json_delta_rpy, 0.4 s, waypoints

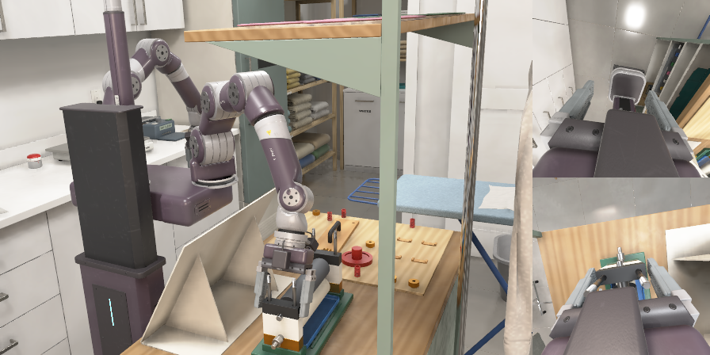R -259 -558 126, -40 -2 -91, -6 100 1, 90. L 443 134 178, 0 0 -100, 0 -100 0, 94. Base. Camera -1117 -1024 693, 83 47 -28, 48 -88 -5

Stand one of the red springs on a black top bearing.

{"right": {"position": {"x": 37.5, "y": 2.5, "z": 45.8}, "rotation": {"roll": -0.4, "pitch": -0.3, "yaw": 1.5}}, "left": {"position": {"x": 0.0, "y": -0.1, "z": 0.0}}, "base": {"forward": 0.1, "left": 0.1, "turn_left": 0.0}}
